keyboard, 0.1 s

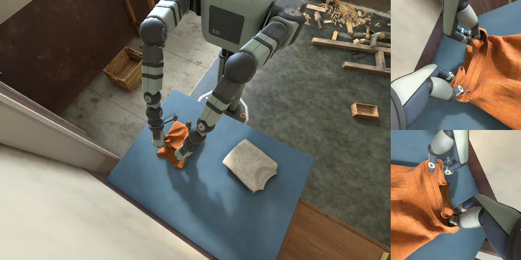R -197 863 282, 0 99 12, -7 12 -99, 0, tips 13 34 105, 19 44 106, 2 41 106, -11 38 102. L -92 862 223, 10 99 7, 84 -12 53, 0, tips 15 -33 103, 18 -46 106, 7 -45 105, -11 -39 103. Base. Camera 1748, -4 93 37, 100 5 0

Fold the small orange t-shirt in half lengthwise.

R> a2 f4 s3 L> a1 f4 s2 e1 l1
